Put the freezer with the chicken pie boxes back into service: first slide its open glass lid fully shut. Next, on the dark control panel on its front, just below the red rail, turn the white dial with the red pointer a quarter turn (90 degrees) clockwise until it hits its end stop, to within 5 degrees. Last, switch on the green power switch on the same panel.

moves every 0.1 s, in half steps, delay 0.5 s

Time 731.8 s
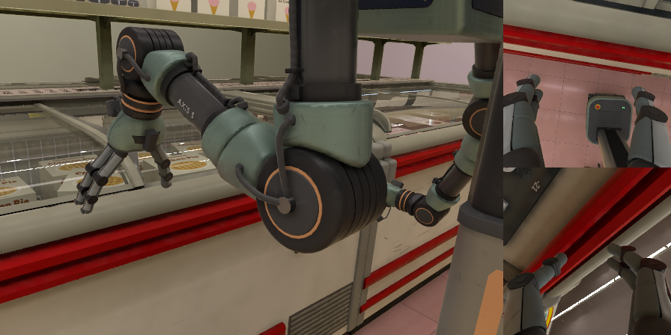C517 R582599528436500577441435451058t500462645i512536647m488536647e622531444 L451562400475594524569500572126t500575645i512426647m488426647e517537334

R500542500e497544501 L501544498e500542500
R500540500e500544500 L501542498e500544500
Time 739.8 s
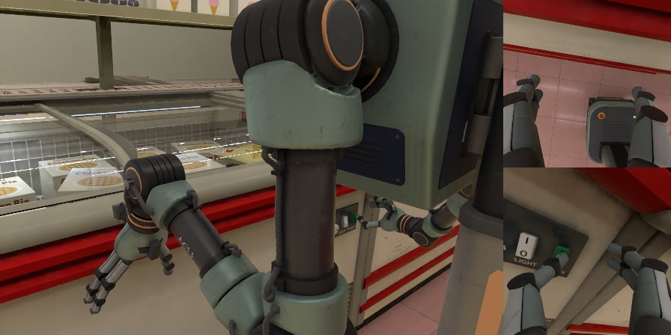C517 R602633559447510584570450550056t500464645i512537646m488537646e631567459 L451607400475594524569500572126t500575645i512426647m488426647e517582334

R556492422t500487501i500514501
R549494429t500496501i500510500m500511500
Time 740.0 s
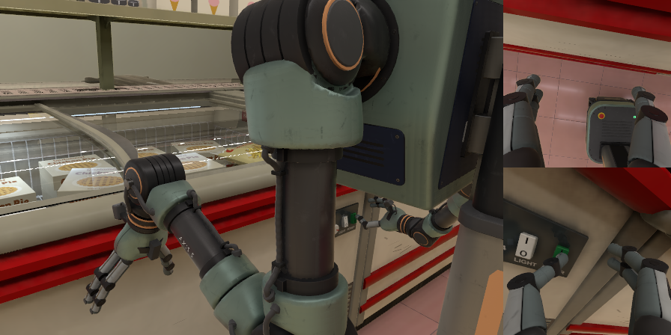C517 R603633559447510584570450550059t500463645i512538646m488539646e631567459 L451607400475594524569500572126t500575645i512426647m488426647e517582334

R535496447t500501500i500505499m500506499 L498500499
R523496465
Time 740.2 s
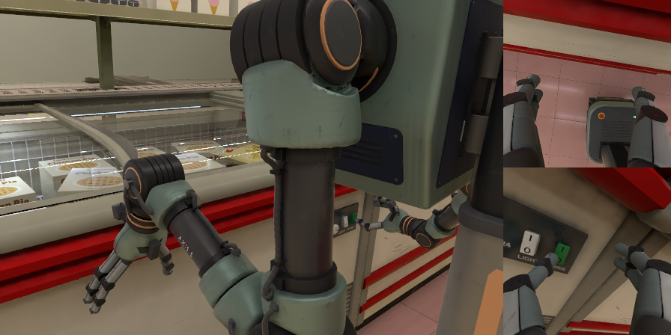C517 R605633556447509585571450550092t500442646i512551647m488551647e633566457 L451607400475594524569500572126t500575645i512426647m488426647e517582334

R512496482
hold
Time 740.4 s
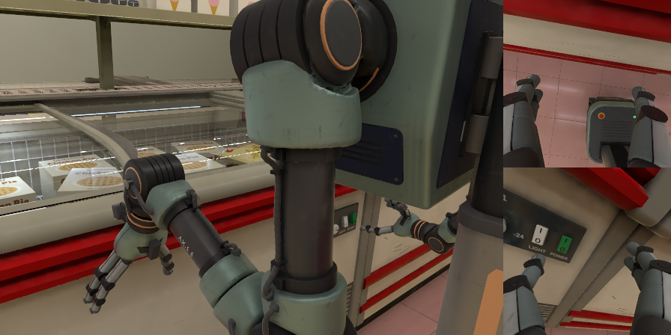C517 R610633550448509585571450549117t500430645i512564647m488563647e640564452 L451607400475594524569500572126t500575645i512426647m488426647e517582334

hold
hold
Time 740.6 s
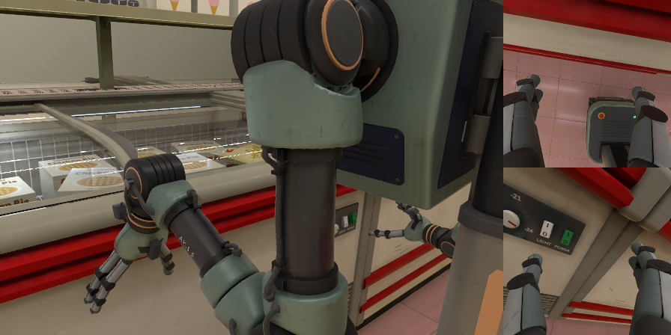C517 R616632541448509585571450549126t500425646i512572647m488572647e645561448 L451607400475594524570500572126t500575645i512426647m488426647e517582334

hold
hold
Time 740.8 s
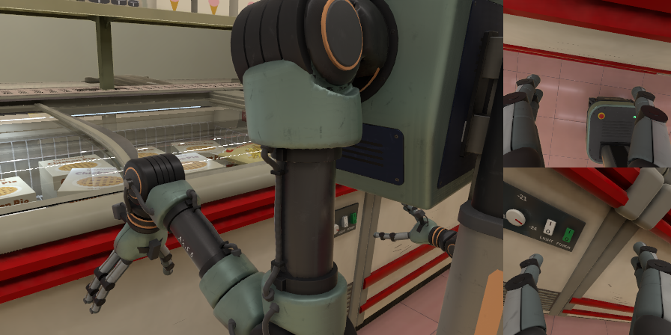C517 R618632538448509585571450549126t500426645i512573647m488574647e647560446 L451607400475594524569500572126t500575645i512426647m488426647e517582334

hold
hold
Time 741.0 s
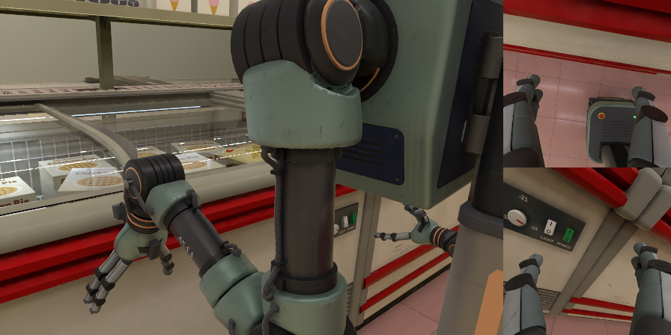C517 R619632537448509585571450549126t500426645i512574647m488574647e647560445 L451607400475594524569500572126t500575645i512426647m488426647e517582334

hold
hold
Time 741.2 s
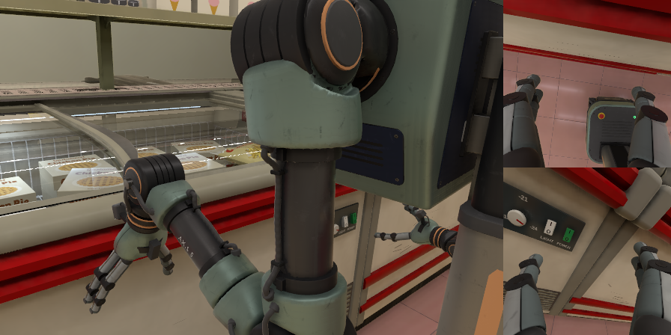C517 R618632537448509585571450549126t500425645i512574647m488574647e647560445 L451607400475594524569500572126t500575645i512426647m488426647e517582334

R498498499
hold
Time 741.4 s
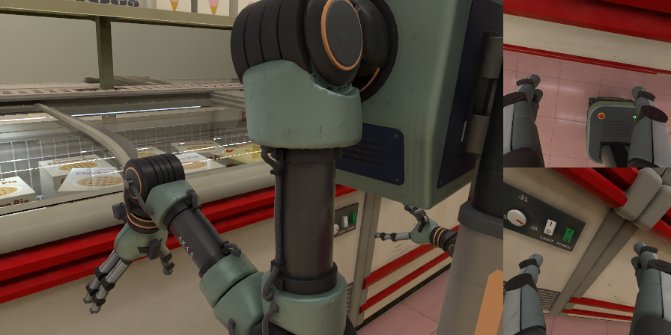C517 R618632537448509585571450549126t500425645i512574647m488574647e647560445 L451607400475594524570500572126t500575645i512426647m488426647e517582334

hold
hold
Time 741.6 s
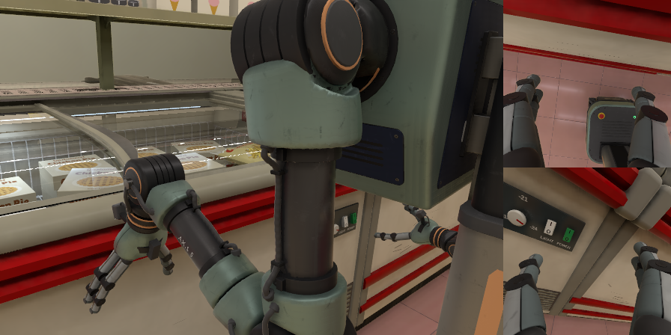C517 R618632537448509585571450549126t500425645i512574647m488574647e647560445 L451607400475594524570500572126t500575645i512426647m488426647e517582334

done
